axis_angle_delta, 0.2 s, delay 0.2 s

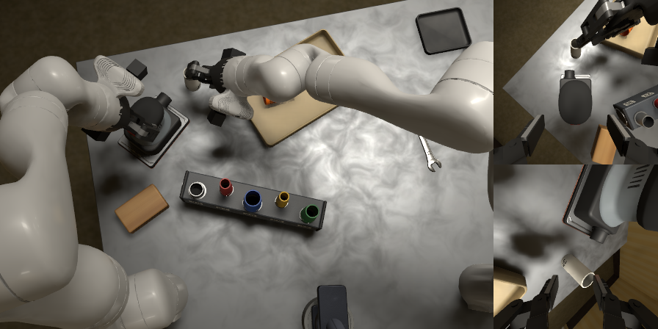R 504 239 84, 30 51 -81, 14 81 56, 51. L 399 370 176, 21 -16 -97, -62 -79 0, 85. Camera 106 165 1092, 21 -1 -98, -3 -100 0

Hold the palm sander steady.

right position: -0.9 0.0 -0.4; rotation: -0.28 -0.75 0.59 26.3
left position: 0.0 0.0 0.0
